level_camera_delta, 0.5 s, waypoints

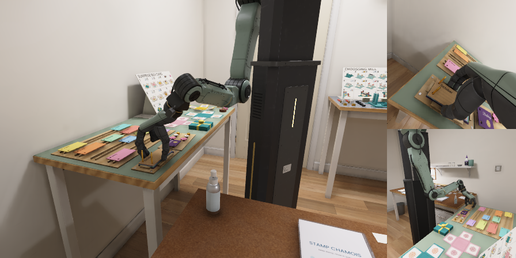R -141 310 711, 0 100 0, -93 0 37, 56, tips 19 17 149, 31 93 150, 8 93 150, -14 51 67. Base. Camera 342, 0 30 95, 100 1 0

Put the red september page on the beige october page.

R500490500500500500503t500499500i500503500m500502500r500497511 B500500500
